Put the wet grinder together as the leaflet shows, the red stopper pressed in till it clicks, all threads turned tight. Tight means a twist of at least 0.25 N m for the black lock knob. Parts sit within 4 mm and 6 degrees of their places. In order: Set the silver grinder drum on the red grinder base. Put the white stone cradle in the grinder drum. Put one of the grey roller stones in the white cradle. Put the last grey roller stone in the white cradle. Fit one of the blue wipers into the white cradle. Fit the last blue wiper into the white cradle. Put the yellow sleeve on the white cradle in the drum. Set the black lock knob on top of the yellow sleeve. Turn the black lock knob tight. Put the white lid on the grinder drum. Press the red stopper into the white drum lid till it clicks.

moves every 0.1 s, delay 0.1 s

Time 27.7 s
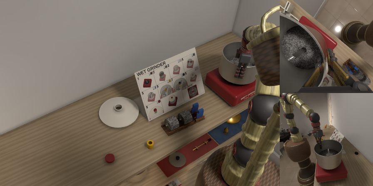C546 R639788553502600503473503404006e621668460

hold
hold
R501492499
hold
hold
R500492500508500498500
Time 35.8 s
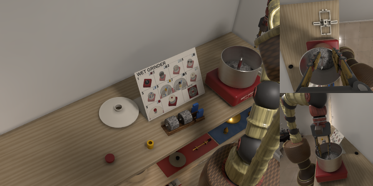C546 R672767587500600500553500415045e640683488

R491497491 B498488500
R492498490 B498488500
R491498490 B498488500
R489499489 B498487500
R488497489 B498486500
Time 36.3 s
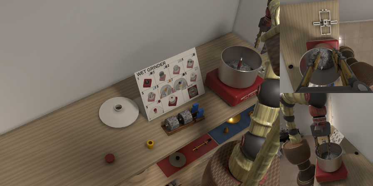C546 R673767587500600500553500415045e642679488

R489498490 B498486500
R489498489 B498485500
R488498488 B498485500
R488497488 B497484500
R487498488 B497484499
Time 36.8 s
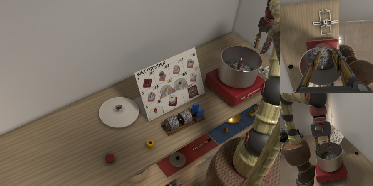C546 R672767587501600500553500415045e645675488

R488498488 B498484500
R487498487 B498484500
R486499487 B497483500
R487498487 B497483500
R488498487 B498483500
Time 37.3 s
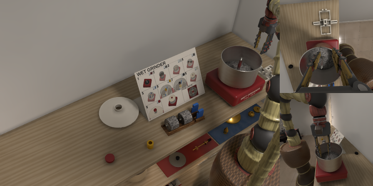C546 R672767586501600500553500415045e648671488

R486497487 B498482500
R485498487 B497482500
R487499487 B497482500
R487498487 B497483500
R486497487 B497483500
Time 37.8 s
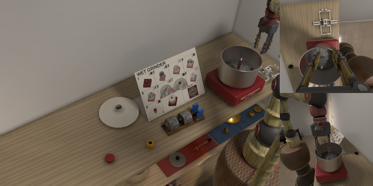C546 R672767586501600500553499415045e652667488

R486498487 B497483500
R487498487 B498482499
R487499488 B498483499
R487499488 B498483500
R487498487 B497483500
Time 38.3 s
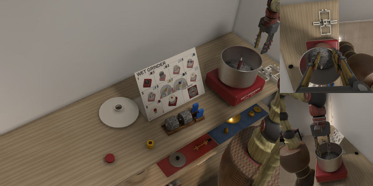C546 R672767587501600500553500415045e656664488

R487497487 B497483500
R488498488 B497484500
R488498488 B498485500
R488498489 B498485500
R488498489 B498485500
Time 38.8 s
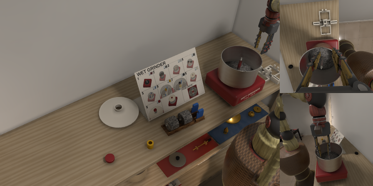C546 R672767586501600500553500415045e660662488

R489498489 B498485500
R490499489 B498486500
R490499490 B498487500
R490498490 B498487500
R490498490 B498488500
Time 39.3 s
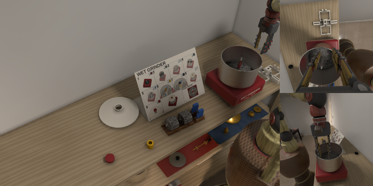C546 R672767587501600500553500415045e664660489

R491498491 B498488500
R491498491 B498489500
R492498492 B498490500
R493498492 B499491500
R493497493 B499491500
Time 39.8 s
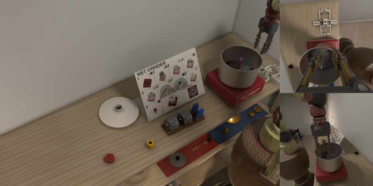C546 R672767586501600500553499415045e668659489

R494498494 B499492500
R495499494 B499493500
R495499494 B499493500
R495498494 B499494500
R497498495 B499495500
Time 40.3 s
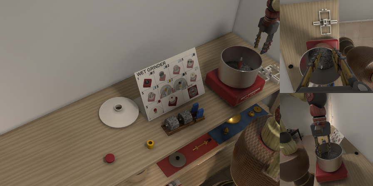C546 R672767586501600500553499415045e670658490

R497498496 B499496500
R497498496 B499497500
B500498500
hold
hold
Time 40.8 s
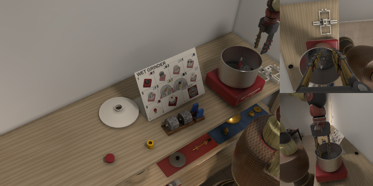C546 R672767586501600500553499415045e671658490

hold
R500498498
hold
hold
R505499501
R510501505
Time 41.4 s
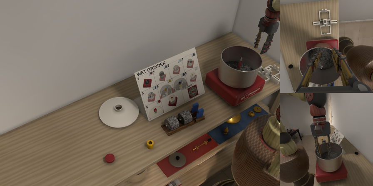C546 R672767586501600500553499415045e671658490

R517505510
R524509513500501500500
R530517517
R534524520
R536533521
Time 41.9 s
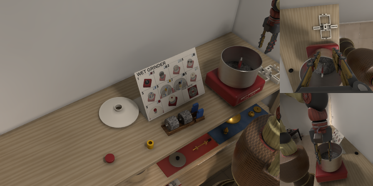C546 R684773594500600499552499415045e676663501

R536539521
R534544519
R532546518501499499500
R528545515
R523542512
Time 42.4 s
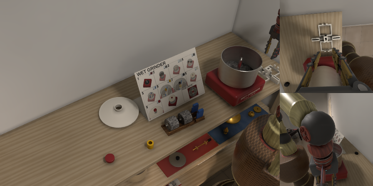C546 R701794605500600499553499415045e683672516

R517535509
R512528506501499500500
R507519503
R503512500
R500505499
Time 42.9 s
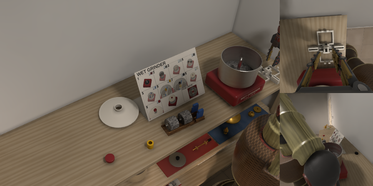C546 R710812610500600499554499416045e689682527

R500501498
R500499498
hold
hold
R499502499
R498507498
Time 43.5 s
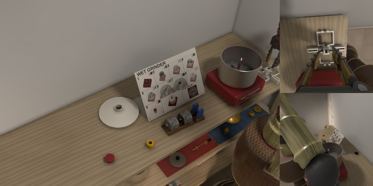C546 R710814610500600499554499416045e689683528

R497515497500499500500
R497521497501498500500
R498524497501498500500
R499522497500499500460
R499515498500500500460
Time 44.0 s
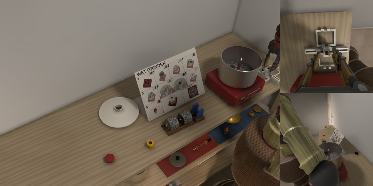C546 R709823610500600500555500417045e689687531

R499507499501500500460
R500501499
R500499498
R500498498500500500460
R500498499500500500465
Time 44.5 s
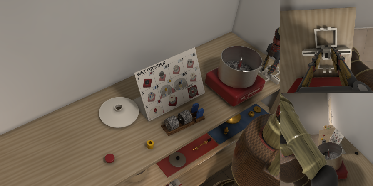C546 R708828609500600500556500417035e689689533

hold
hold
hold
hold
hold
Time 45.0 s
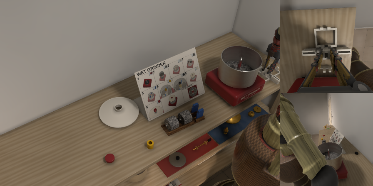C546 R708828609500600500556500417026e689689533

R500495498
R500490498
R498480498
R496470497
R494458495
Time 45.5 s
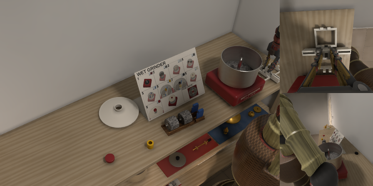C546 R708824609500600500556500417026e689687531

R492449494
R491440494
R489435494499501500500
R489433494
R489433494
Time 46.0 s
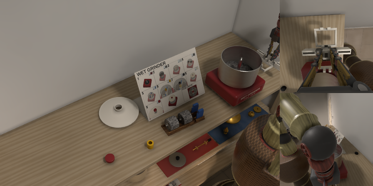C546 R703795607500600500555500416026e684674519

R487434493
R484436492
R478444489500501500500
R471454485
R462467480
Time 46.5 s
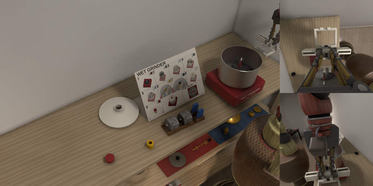C546 R692762602501600500554500416026e677662502

R455477477
R448489474
R444496471
R443502471
R446504473
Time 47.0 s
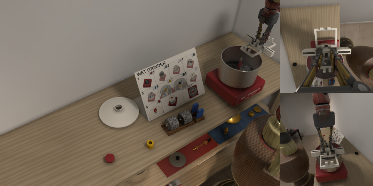C546 R667757590501600500554499416026e671657491

R455506476500499501500
R465506481500498501500
R476507487
R484508491
R492508495
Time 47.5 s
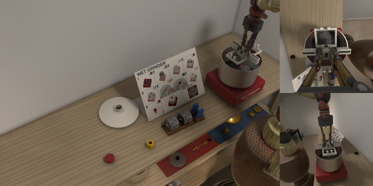C546 R648761580501600500555499417026e666656484

R498506498
R501503499
R501502498
R500500498
R499499498
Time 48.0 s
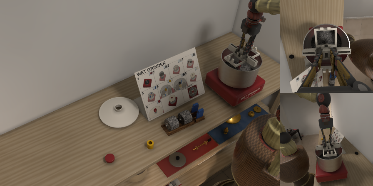C546 R647765580501600500555499417026e666657485

hold
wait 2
R501498499
R502498499
R502499499
R501501499
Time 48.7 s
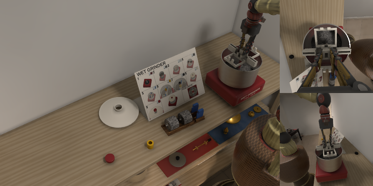C546 R647765580501600500555499417026e666657485

R500503498
R500503498
R500503498
R500503498
R500503498
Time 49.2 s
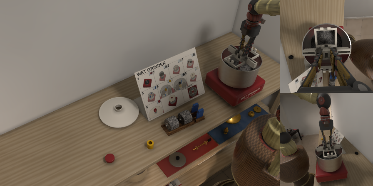C546 R647768580501600500555500417026e666657486

R500502498
R500502498
R500503499
R500503499
R500503499
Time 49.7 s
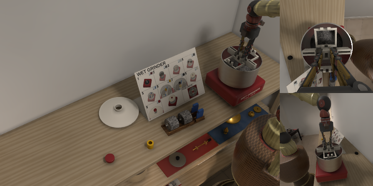C546 R647771580501600500555499417026e665658487

R500502499
hold
hold
hold
R500500499
R500505499
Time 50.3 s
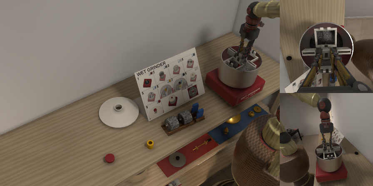C546 R647773580501600499555499417026e665658488

R500512499500500501500
R500517499
R500521499
R499524499
R499523499
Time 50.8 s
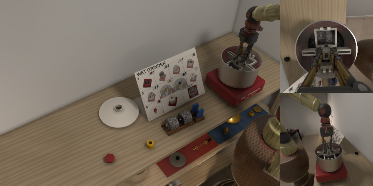C546 R647780580500600499555499417026e665660491

R499522499
R500518499
R500513499
R499506499
R499502499
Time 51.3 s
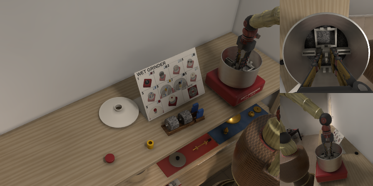C546 R647792580500600499556499417026e664663496

hold
hold
hold
R500498499
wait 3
R500498499500500500516
hold
hold
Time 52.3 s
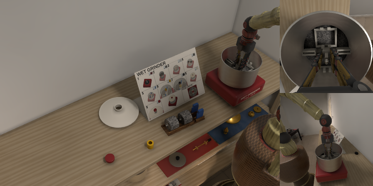C546 R647793580500600499556499417026e663663497

hold
hold
hold
hold
hold
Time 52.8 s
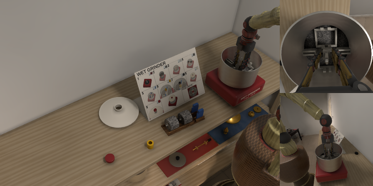C546 R647793580500600499555499417042e663663497

R500499498
hold
hold
R500491498
R500483499
R500472499
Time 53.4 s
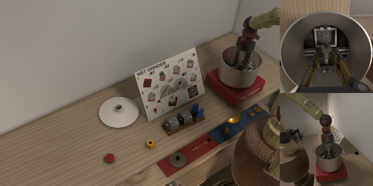C546 R647792580500600499555499417042e664663496

R499464498501500500500
R494457494502500500500
R489456488503501501540
R480462481506502502540
R472471474508502503540
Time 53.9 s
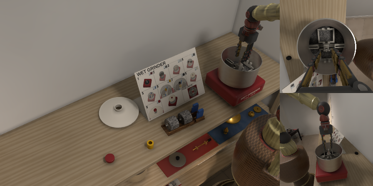C546 R645774578500600502555502417042e665658485

R463484466510502505540
R456494461512502507540
R452504458511501509540
R452511457508500510537
R453518458505500509500
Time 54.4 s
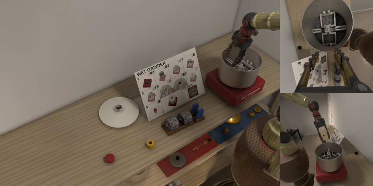C546 R624767560491597522551523417061e670655460

R454523459502499508500
R454527459499499506500
R456531459496499504500
R456533459494498501500
R457533459494499499500
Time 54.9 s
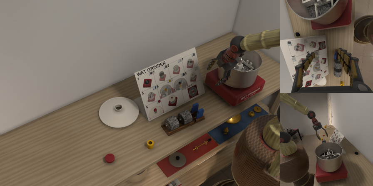C546 R599780539481595526548532418090e672657458

R457533459495500498500
R458533459495500497500
R462533463496500496500
R467533468497500496500
R475530475498500498500
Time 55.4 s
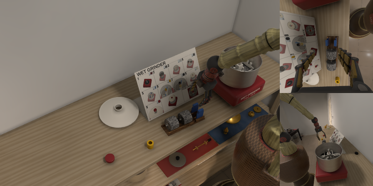C546 R577798518487597519549523416090e654660468

R483525482498500499500
R491519490
R497514496499500500500
R500507499
R501502499
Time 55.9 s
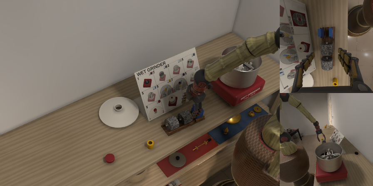C546 R568810510491598517549519415090e640665471

R501500500
hold
hold
hold
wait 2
R503498501
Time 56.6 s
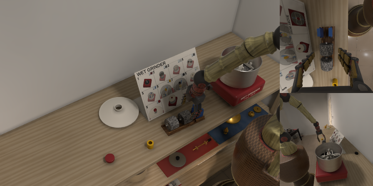C546 R567811510491598517549519415090e639666472

R503498502
hold
hold
hold
R501502500
R500507501499501500500
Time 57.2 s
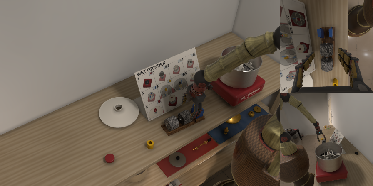C546 R568811510491598517549519415090e639666472

R499515503
R498520504498501499500
R499525504498501499500
R498526505498501499500
R499523504
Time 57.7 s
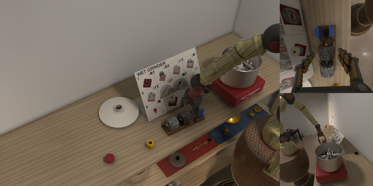C546 R566822512493599514548516414090e631670476

R500517503499501500460
R500510502499500500460
R501505501500500500460
hold
R501498500500500501460
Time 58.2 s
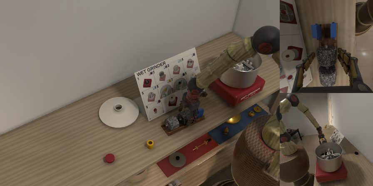C546 R565830513494599513547514413080e625675480

R501498500500500500460
R501498500500500500460
R501498501500500500490
R501498501500500501490
R501499501500500501490
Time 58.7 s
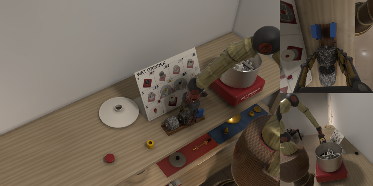C546 R565830513494599512547514413070e625675480

hold
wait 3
R501495501
R501491501
R501481501
R504471501
